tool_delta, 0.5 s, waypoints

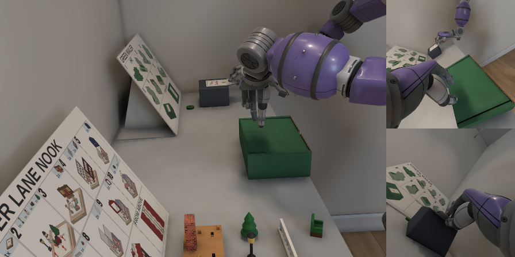R 122 409 1367, -88 41 25, -42 -91 1, 0, tips 15 38 124, 24 52 126, 6 51 125, -10 40 66. L 140 359 854, 3 100 1, 2 0 -100, 28, tips 15 -25 124, 24 -69 125, 6 -69 125, -10 -41 66. Base. Camera 1273, -3 40 92, 100 7 0

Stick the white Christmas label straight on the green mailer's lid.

R495551477t501515495i499492497m499493497r500500495 L500500500500500500501t500500500i500500500m500500500r500500499 B500500500
